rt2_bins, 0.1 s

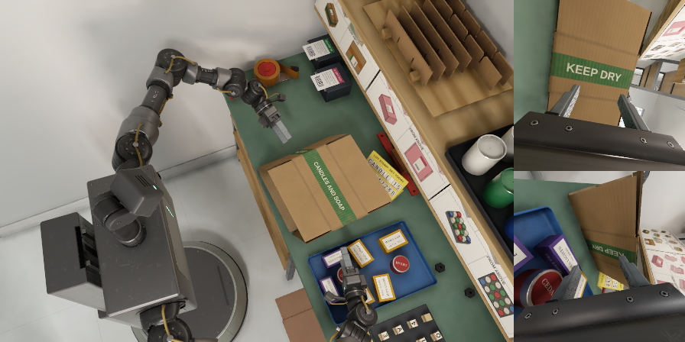R 615 -140 109, 15 94 -30, -2 30 95, 70. L 568 327 125, 34 -88 -33, 4 -33 94, 70. Base. Camera 285 -373 1535, 9 39 -91, 96 -29 -3

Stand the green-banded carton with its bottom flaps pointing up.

0 132 137 128 131 127 131 94 129 122 127 128 127 130 92 128 128 128
